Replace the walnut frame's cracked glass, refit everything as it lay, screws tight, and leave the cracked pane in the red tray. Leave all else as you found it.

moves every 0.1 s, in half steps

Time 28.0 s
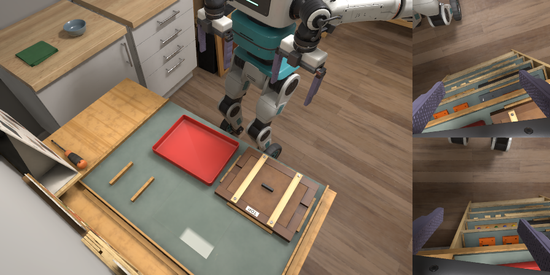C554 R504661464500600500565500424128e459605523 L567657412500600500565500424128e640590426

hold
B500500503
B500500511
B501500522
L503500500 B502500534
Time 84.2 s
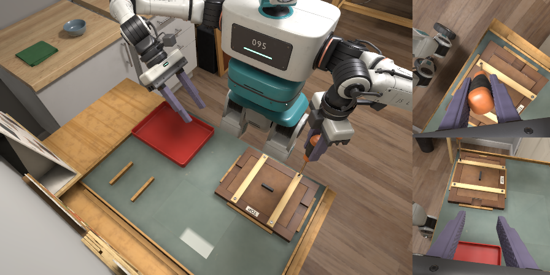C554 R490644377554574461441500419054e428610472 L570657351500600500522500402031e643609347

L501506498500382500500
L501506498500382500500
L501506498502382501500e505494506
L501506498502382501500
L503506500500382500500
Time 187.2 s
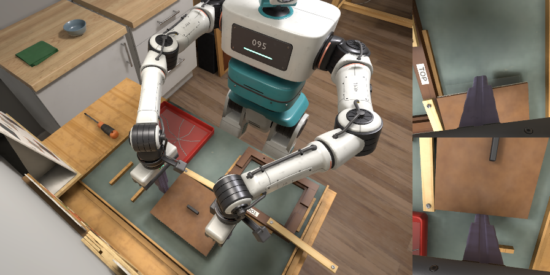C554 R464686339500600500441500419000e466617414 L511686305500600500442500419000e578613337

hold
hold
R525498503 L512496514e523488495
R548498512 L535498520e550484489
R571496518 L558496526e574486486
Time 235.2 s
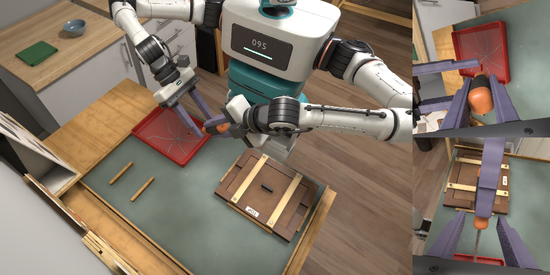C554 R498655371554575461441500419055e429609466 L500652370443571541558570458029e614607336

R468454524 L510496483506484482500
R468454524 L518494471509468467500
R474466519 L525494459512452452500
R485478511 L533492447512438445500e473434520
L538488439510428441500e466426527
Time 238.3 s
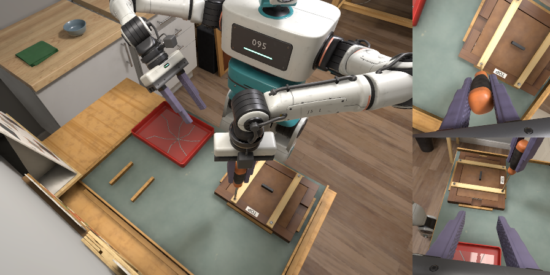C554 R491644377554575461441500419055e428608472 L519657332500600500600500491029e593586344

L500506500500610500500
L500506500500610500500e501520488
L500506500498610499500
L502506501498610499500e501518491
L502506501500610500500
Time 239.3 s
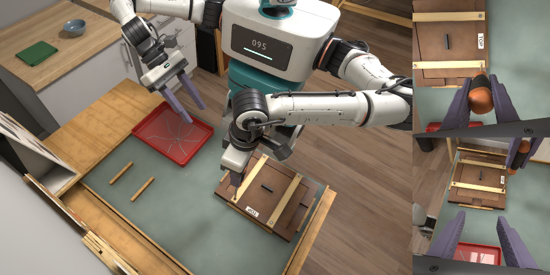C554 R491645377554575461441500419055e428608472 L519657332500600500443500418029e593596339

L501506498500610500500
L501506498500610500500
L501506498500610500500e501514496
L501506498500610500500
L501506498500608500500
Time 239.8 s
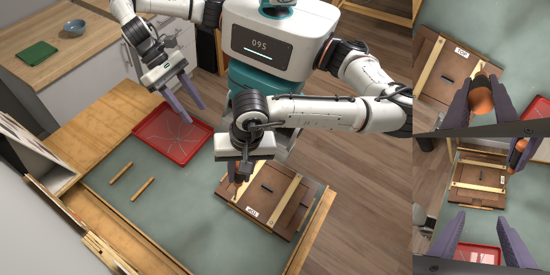C554 R491645377554575461441500419055e428608472 L519657332500600500400500506029e593599338

L500500500500476500500e502496501
L500500500500432500500
hold
hold
hold
L500504500
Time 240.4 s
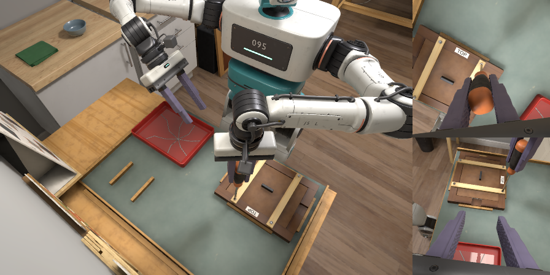C554 R491644377554575461441500419055e428608472 L519657332500600500400500497029e593599338

L500506500
R500502500 L501506498500506500500
L501508498500518500500
L501508498500538500500
L501508498500552500500
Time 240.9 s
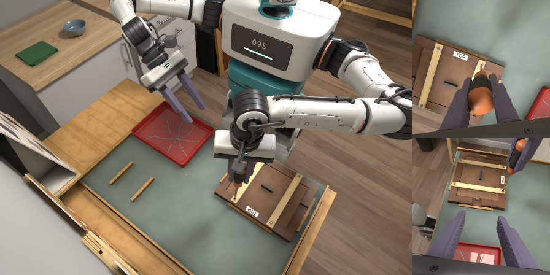C554 R491645377554575461441500419055e428608472 L519657332500600500401500516029e593600338

L501508498500544500500
L500508500498532499500e500500500
L500508500498520499500
hold
hold
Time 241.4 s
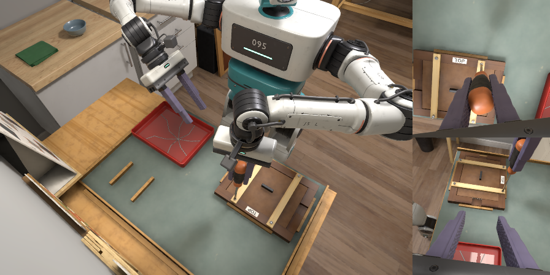C554 R491645377554575461441500419055e428608473 L519657332500600500406500533029e593600337

L500506500500494500500
L500504500500486500500
L500498500500488500500
L500490500500494500500
L501472498500492500500
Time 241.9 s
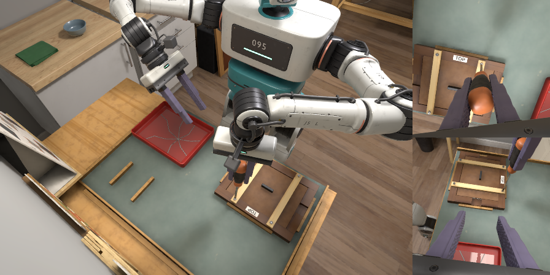C554 R491645377554575461441500419055e428608473 L519656332500600500403500525029e593600338

L502458497500482500500
L509470494500454500500e503480507
L514488490500426500500e511484505
L518498486500406500500e518488503
L519498487500396500500e518488503
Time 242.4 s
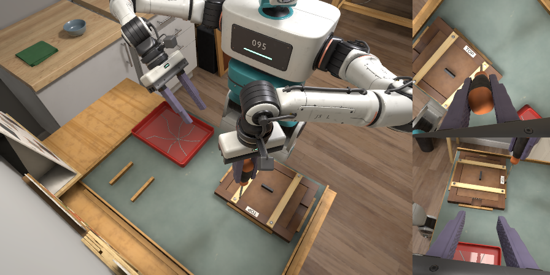C554 R491644377554575461441500419055e428608473 L522650329500600500407500463029e595596339

L520498485501394498500e519488504
L520498485501392498500e519490504
L520498485500392500500e519490504
L520500485500392500500e518488506
L520498485500392500500e518488506
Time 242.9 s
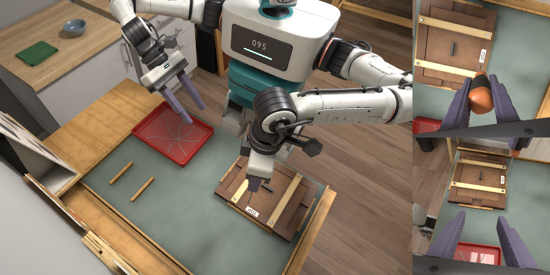C554 R491645377554575461441500419055e428608473 L528650325500600500485500401029e601592340

L519498487500392500500e515486506
L519498487500390500500
L520498485501390498500
L520498485501392498500e513488506
L520498485500392500500e516484509
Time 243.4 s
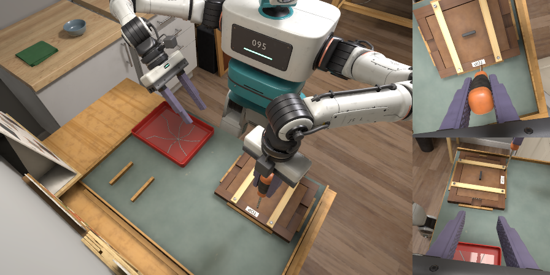C554 R491645377554575461441500419055e428608473 L534650321500600500578500437029e605589342

L519498487500392500500e516486509
L519498487500392500500e514488508
L520498485500392500500e514488508
L520498485500392500500e513488509
L520498485500392500500e511488508
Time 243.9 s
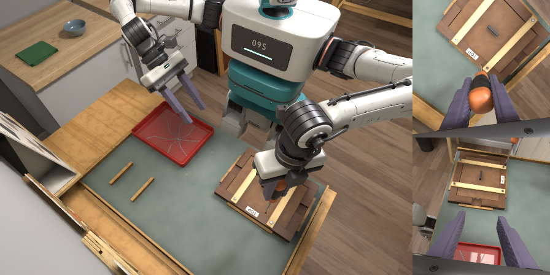C554 R491645377554575461441500419055e428608473 L539649317500600500594500535029e609586344

L520496485500392500500e511486508
L518498486500398500500e510490507
L515498489500408500500e513506499
L511498491500430500500
L509500494500454500500
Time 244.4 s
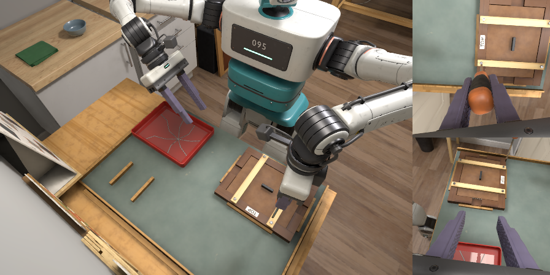C554 R491645377554575461441500419055e428608473 L544649314500600500538500593029e612585345

L505500496498476499500
hold
hold
L499516502
L500532500502502501500
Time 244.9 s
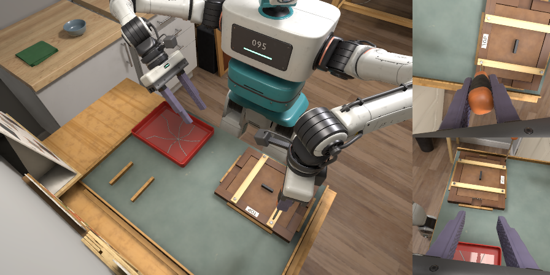C554 R491645377554575461441500419055e428608473 L544651314500600500531500595029e612585345

L501532498502504501500
L500524500500504500500
L500518500500504500500
L500516500500506500500
L500512500500520500500
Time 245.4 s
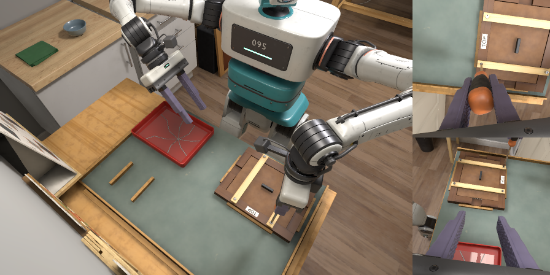C554 R491645377554575461441500419055e428608473 L544657314500600500537500593029e613588343

L500508500500538500500
L500508500500570500500e501508496
L498508499500598500500e499512494
L498508499500610500500e500516493
L498506499500612500500e501518491
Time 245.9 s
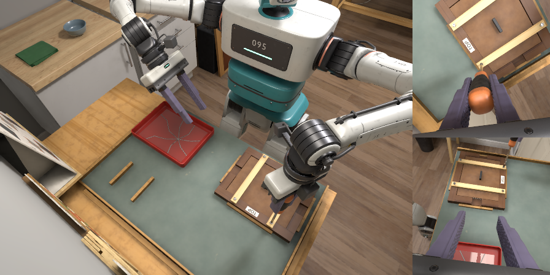C554 R491645377554575461441500419055e428608473 L544657314500600500593500538029e613591342

L500506500500612500500
L501506498500612500500e503516492
L501506498502612501500
L500506500500612500500e499512494
L500506500500612500500
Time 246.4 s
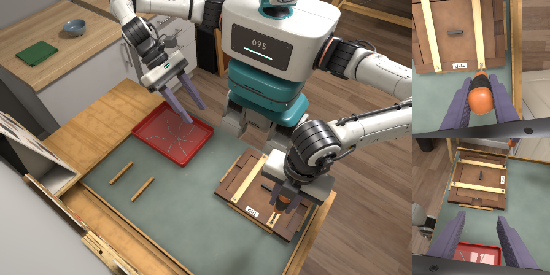C554 R491645377554575461441500419055e428608473 L544657314500600500578500437029e614594340

L500506500500612500500
L500506500500612500500e501512496
L500506500500614500500
L500506500500614500500
L500506500500612500500e502510497
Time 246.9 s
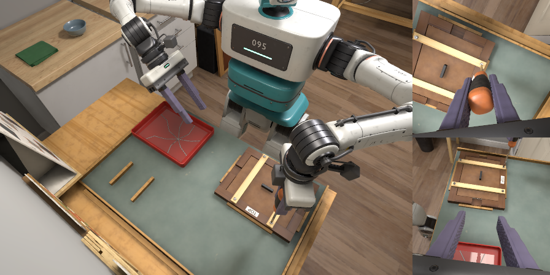C554 R491645377554575461441500419055e428608473 L543657314500600500482500402029e614598339

L502506501500612500500
L502506501500612500500
L501506498502612501500e504510498
L501506498502612501500
L500506500500614500500
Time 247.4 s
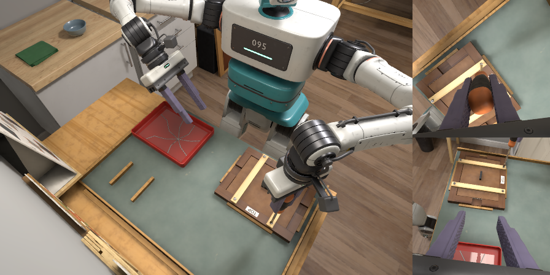C554 R491645377554575461441500419055e428608473 L544657314500600500406500467029e614601338

L500506500500610500500e502510497
L500506500500582500500
L500506500500556500500
L500500500500498500500
hold
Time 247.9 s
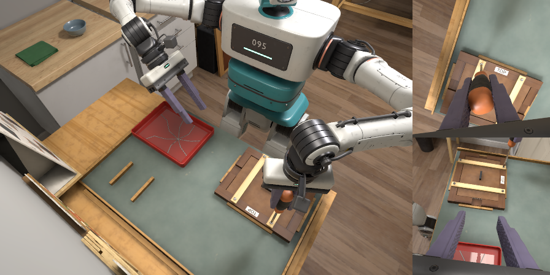C554 R491645377554575461441500419055e428608473 L544657314500600500400500508029e614602338

hold
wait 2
L500504500
L501506498500502500500
L501508498500510500500
L500508497500520500500
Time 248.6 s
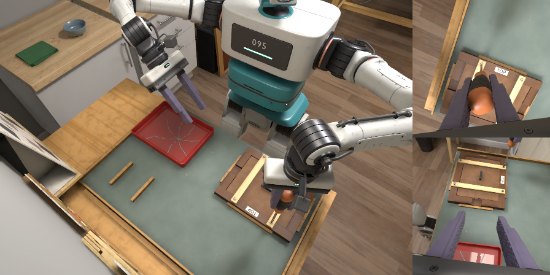C554 R491645377554575461441500419055e428608473 L544657314500600500401500513029e614602337

L500508497500538500500
L501508498500550500500e503502500
L501508498500544500500e504500501
L501508498500532500500
L500508500500520500500
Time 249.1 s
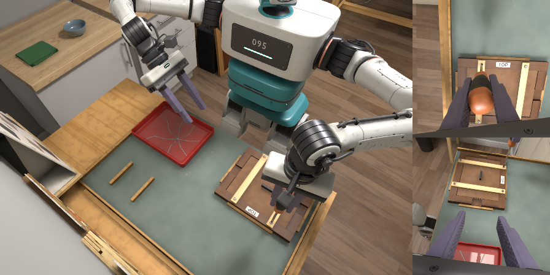C554 R491645377554575461441500419055e428608473 L544657314500600500410500543029e614603337

hold
hold
L500506500500494500500
L500504500500486500500
L500498500500488500500
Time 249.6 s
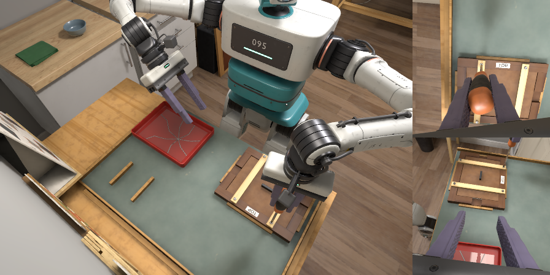C554 R491645377554575461441500419055e428608473 L544657314500600500408500538029e614603337

L500490500500494500500
L502472501500492500500
L502460504500484500500
L509470511500458500500
L515488520500432500500e519486508
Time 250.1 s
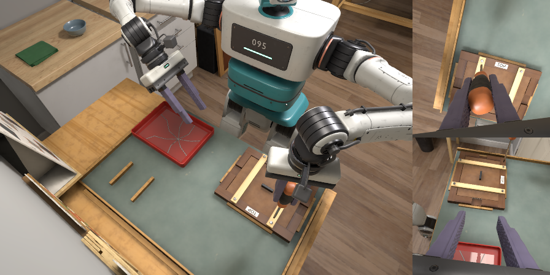C554 R491645377554575461441500419055e428607473 L545650316500600500401500514029e614600338

L519496526500414500500e525486510
L522498528503402500500e527492510
L522498531503398500500e527494510
L522498531501396498500e527494510
L521498529500396500500e527494510
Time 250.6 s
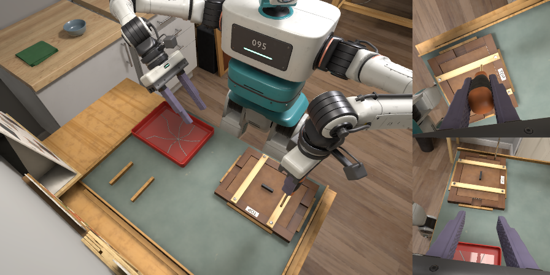C554 R491645377554575461441500419055e428608473 L551650324500600500430500428029e622598341

R500500500 L521498529501396498500e526492511
L522498531501396498500e525496510
L522498531501396498500e526494511
L522498531500398500500e525492513
L521498529500398500500e525494513
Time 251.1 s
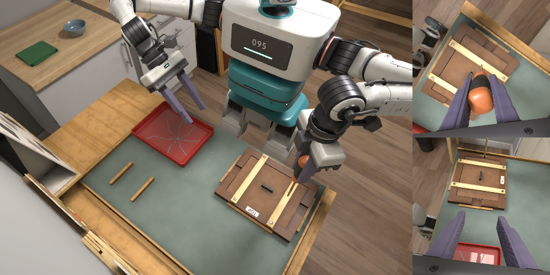C554 R491645377554575461441500419055e428607472 L557650332500600499522499402029e629596344

L521498529503396500500e524498512
L521498529503396500500e522496513
L522498531501396498500e524494515
L522498531500396500500e524496515
L522498531500396500500e524498515
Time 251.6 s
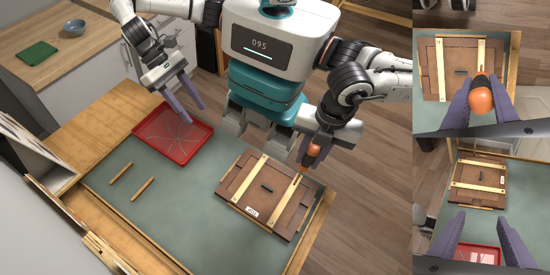C554 R491645377554574461441500419055e428608472 L563649341500600500594500465029e636595348

L522498531501398498500e522498513
L522498528501398498500e522498513
L522498528500398500500e524500515
L519498528502404501500e524502515
L517498524502414501500e518500513
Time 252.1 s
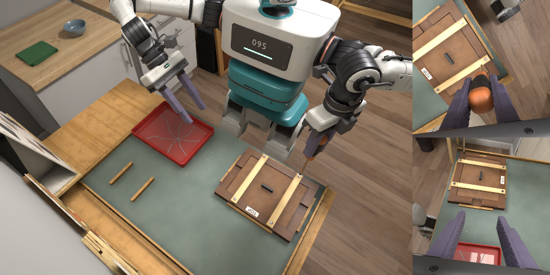C554 R491645377554575461441500419055e428608472 L569649348499600500583500555029e643595352

L513498519501434498500
L511500513501456498500
L504500505500478500500
L502500501500494500500
hold
hold
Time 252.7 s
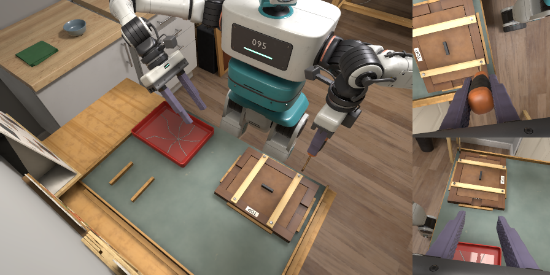C554 R491645377554575461441500419055e428607472 L571649351500600500564500576029e645595353

L499514502
L499528502
L499528502
L499522502
L500518500
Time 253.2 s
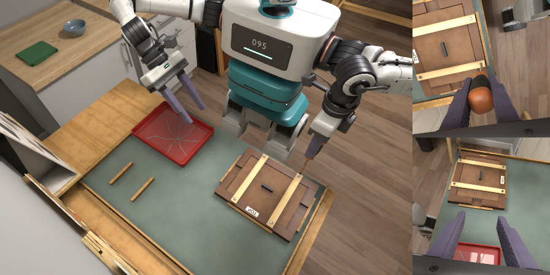C554 R491645377554575461441500419055e428607472 L571655351500600500565500576029e645597353

L500516500500502500500
L500510500500516500500
L502508501500536500500
L500508500500568500500
L500506500500594500500e498504499
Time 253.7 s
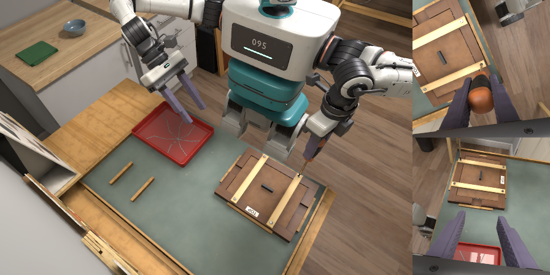C554 R491645377554575461441500419055e428607473 L571656351500600500584500554029e645599352

L500506500500606500500
L500506500500610500500
L500506500500610500500
L500506500500610500500e500506497
L500506500500610500500
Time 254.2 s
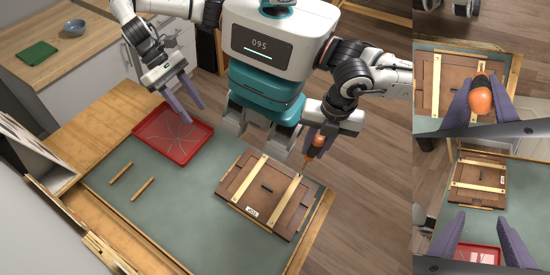C554 R491645377554575461441500419055e428607472 L571656351500600500590500457029e645601351

L500506500500608500500
L500506500500608500500
L500506500500610500500e497506498
L500506500500610500500
L500506500500610500500
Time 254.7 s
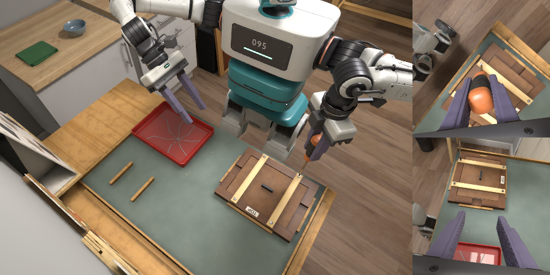C554 R491645377554575461441500419055e428608472 L571656351500600500509500400029e644603350

L500506500502610501500e500504500
L500506500502610501500
L502506501500610500500
L502506501500608500500
L500506500502608501500
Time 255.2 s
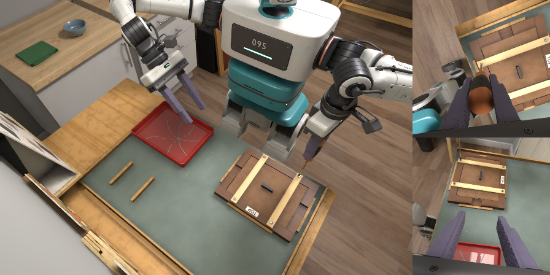C554 R491645377554575461441500419055e428608472 L571656351500600499419500442029e644605349

L500506500502610501500e498506499
L500506500502610501500
L502506501500610500500
L500506500500610500500e501506498
L500506500502604501500
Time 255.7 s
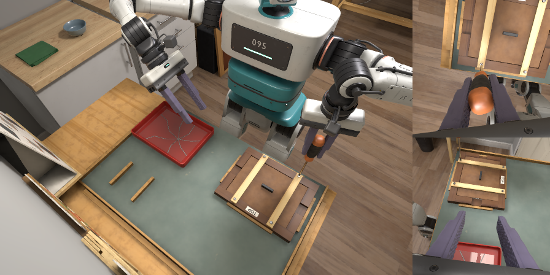C554 R491645377554575461441500419055e428608472 L571656351500600499409500540029e644606349

L500506500502580501500
L500506500500552500500
L500506500500526500500
hold
hold
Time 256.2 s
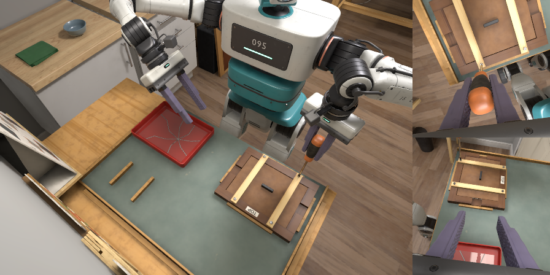C554 R491645377554575461441500419055e428608472 L571656351500600500434500575029e644607348

L500498500
L500490500500496500500
L500488500500468500500
L500492500500434500500e498488503
L500498500500412500500e499488504
